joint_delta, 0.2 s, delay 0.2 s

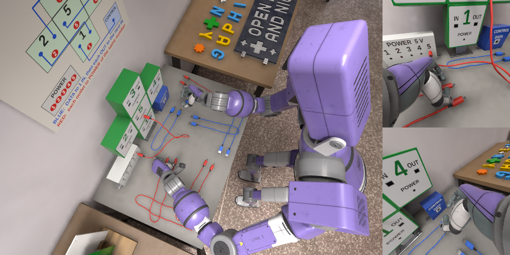R joints 32 13 -15 122 -20 -87 101, 533 -207 149, 64 26 -72, 31 -95 -7, 12, tips 17 28 106, 17 66 108, 7 44 74, -10 40 66. L joints 69 33 -70 77 60 -28 38, 563 49 2, -9 -50 -86, -98 19 0, 11, tips 17 -28 106, 17 -66 108, 6 -43 75, -10 -40 66. Torso joints 441. Base. Camera 391 268 1094, 7 -35 -93, -98 -18 -1

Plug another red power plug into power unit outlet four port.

R501500500499500501500501t500499500i500500500m500500499r500500500 L510475494453531511464501t500500500i500500500m500500500r500500500
